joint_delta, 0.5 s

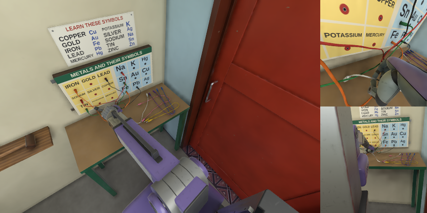R joints 4 74 80 -31 -40 85, 723 -84 44, 35 20 -91, 47 -88 -2, 0, tips 18 39 104, 20 53 103, 7 36 86, -8 31 78, -18 32 70. Torso joints 656. Base. Camera 13 116 855, 48 -46 -74, -69 -72 0

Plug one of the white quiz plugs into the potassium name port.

R497525487498467510500t502512492i503489492m500497492r500498493l502498492 B500500500
